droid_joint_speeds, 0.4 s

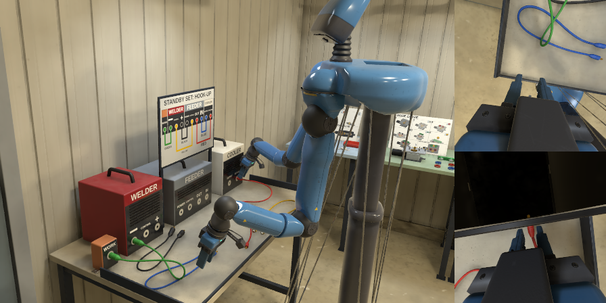R joints 48 24 72 13 -75 -33, 504 -609 920, 39 -11 -91, -26 -96 0, 27. L joints 38 -2 118 16 -103 -48, 408 398 982, 33 -9 -94, -26 -97 0, 34. Torso joints 785. Base. Camera 60 1505 1713, 23 -93 -29, -97 -25 3

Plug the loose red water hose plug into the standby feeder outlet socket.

[-0.05, -0.29, 0.62, 0.09, -0.39, -0.22, 0.72, 0.00, 0.00, 0.00, 0.00, 0.00, 0.00, 0.63, 0.000, 0.000, 0.000, 0.000]
